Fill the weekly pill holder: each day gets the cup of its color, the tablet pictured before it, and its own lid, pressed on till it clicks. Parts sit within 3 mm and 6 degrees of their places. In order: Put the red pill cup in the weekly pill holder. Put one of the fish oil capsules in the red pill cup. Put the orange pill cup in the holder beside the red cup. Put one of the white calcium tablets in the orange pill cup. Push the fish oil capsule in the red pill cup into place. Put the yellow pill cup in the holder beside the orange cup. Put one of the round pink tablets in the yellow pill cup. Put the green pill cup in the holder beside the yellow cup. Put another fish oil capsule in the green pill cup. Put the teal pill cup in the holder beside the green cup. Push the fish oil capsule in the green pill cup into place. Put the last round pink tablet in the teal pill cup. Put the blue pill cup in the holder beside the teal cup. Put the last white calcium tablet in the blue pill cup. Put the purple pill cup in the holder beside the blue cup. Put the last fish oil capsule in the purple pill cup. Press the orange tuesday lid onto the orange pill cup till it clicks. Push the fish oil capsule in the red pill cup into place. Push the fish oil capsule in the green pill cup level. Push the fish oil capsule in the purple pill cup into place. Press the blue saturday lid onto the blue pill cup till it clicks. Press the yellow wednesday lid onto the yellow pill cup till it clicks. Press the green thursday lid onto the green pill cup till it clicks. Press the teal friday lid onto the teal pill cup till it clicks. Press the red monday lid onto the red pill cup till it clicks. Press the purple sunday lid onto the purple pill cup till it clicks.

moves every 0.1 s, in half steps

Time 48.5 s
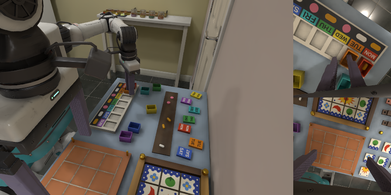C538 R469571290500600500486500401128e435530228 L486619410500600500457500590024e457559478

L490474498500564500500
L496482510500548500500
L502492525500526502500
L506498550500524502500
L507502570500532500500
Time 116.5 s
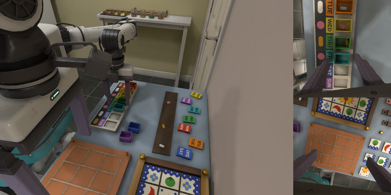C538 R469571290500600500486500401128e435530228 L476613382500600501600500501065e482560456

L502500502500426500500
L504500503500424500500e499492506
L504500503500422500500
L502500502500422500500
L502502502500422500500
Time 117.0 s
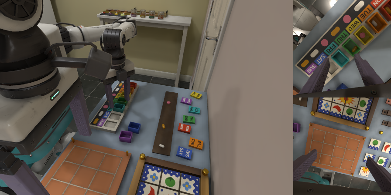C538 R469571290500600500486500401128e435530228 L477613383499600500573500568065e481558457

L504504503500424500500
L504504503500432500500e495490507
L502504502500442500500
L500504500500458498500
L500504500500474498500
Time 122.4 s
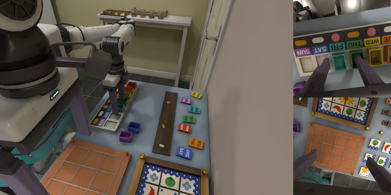C538 R469571290500600500486500401128e435530228 L476619383500600500525500597065e480560458

L498494502500510500500
L495492503500524500500
L489496506500546500500
L482500509500564500500
L480500513500572500500
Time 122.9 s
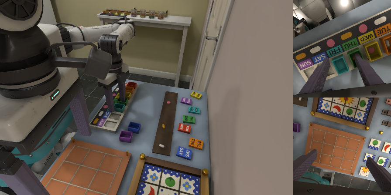C538 R469571290500600500486500401128e435530228 L473618385500600500556500583065e479560459

L481500515500570500500e487496516
L488502510500544500500
L497500504
L500500500500502502500
hold
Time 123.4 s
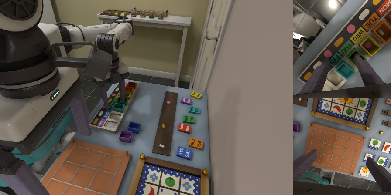C538 R469571290500600500486500401128e435530228 L471618387500600500580500559065e477560462

hold
L500506500
L500512500500498500500
L503508496500488498500
L505506493500474500500
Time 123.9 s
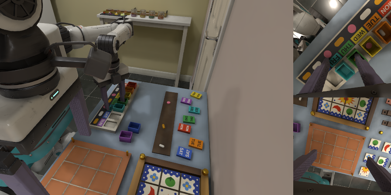C538 R469571290500600500486500401128e435530228 L471619387500600500578500563065e477560461

L512504490500454502500
L516504488500438502500
L518504489500430500500
L520504489500426500500
L524504492500424500500
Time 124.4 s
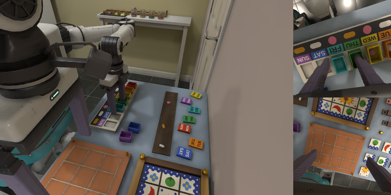C538 R469571290500600500486500401128e435530228 L476619384500600501532499595065e480560458

L525504496498424500500e500494498
L524504500498428500500
L522504503498432502500
L517504505498440502500
L514504504498454500500
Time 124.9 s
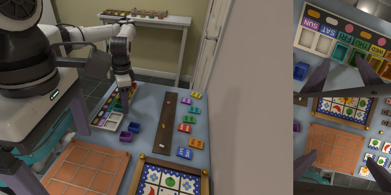C538 R469571290500600500486500401128e435530228 L482619384500600500468500595065e480560458

L508504501500474500500
L504504501
hold
hold
L502500500
L500498500498502498500
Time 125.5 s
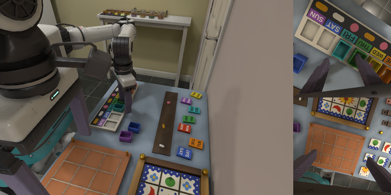C538 R469571290500600500486500401128e435530228 L483619384499600500458499591065e480560458

L494492497498516498500
L488486496500536500500
L483478495500556500500
L480474497500566500461
L496480501500552500500
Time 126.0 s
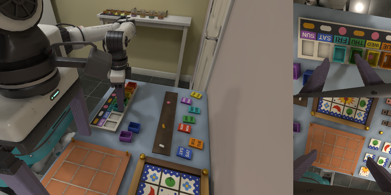C538 R469571290500600500486500401128e435530228 L479614383500600500501500600065e480558458

L517488505500536500500
L545494511500544500500
L562496516500560500500e492500509
L572498518500570500500e492496511
L576500520500574500500e497502504
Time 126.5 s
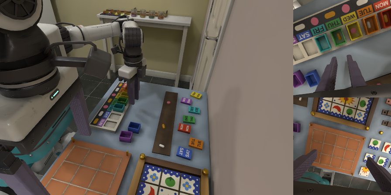C538 R469571290500600500486500401128e435530228 L492613386500600500545500589026e479558459

L576500520500576500500e500506500
L576500518500576498500
L576500518500576498500
L574500520500576498500
L574504520500576498500
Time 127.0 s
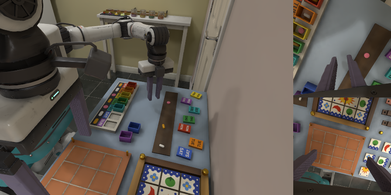C538 R469571290500600500486500401128e435530228 L515613392500600500595500531026e480559458

L574510518500574498500
L568518517500568500500
L558522515500558498500
L541520511498542498500
L523516506500526498500
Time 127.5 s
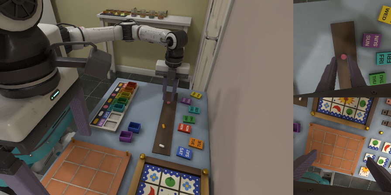C538 R469571290500600500486500401128e435530228 L530618397499600500598501479026e483561454

L510510502500512498500
hold
hold
L500500500
L500502500
L500510500
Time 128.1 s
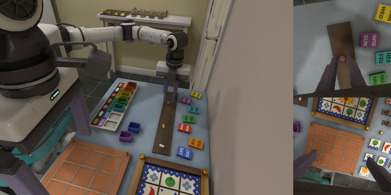C538 R469571290500600500486500401128e435530228 L531619396500600500597500476026e483561454

L500518500
L500516502
L500512500
hold
L500502500
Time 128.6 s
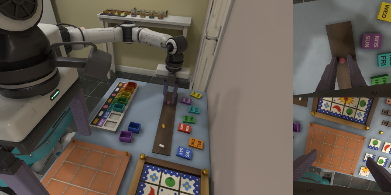C538 R469571290500600500486500401128e435530228 L531622397500600500597500476026e483563454

L500500500500500500481
hold
hold
hold
hold
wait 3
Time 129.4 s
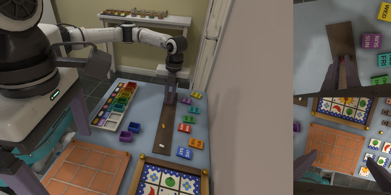C538 R469571290500600500486500401128e435530228 L531622397500600500597500476014e483563454

L500480500
L498460500
L486456496
L471466493500500502500
L445478487499500504500
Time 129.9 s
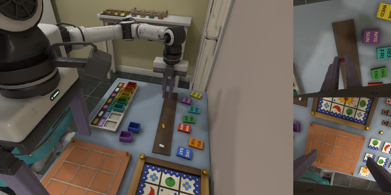C538 R469571290500600500486500401128e435530228 L526613395500600500597500476014e483560454

L422488479497500504500e484492524
L409496475497500504500
L405500475497500506500
L405502473497500508500
L405502475495500507500
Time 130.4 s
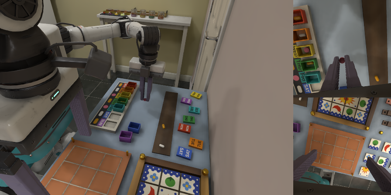C538 R469571290500600500486500401128e435530228 L501613388497600497597503476014e479559460

L405502475495500505500
L405502473497500506500
L415506476497500506500
L428508480497500506500
L448506486
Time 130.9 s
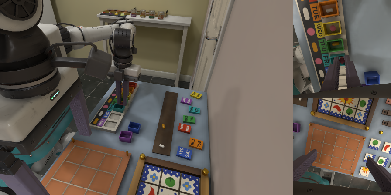C538 R469571290500600500486500401128e435530228 L478614382493600494597505476014e478561460

L469506491
L486504496
Le500494500
hold
hold
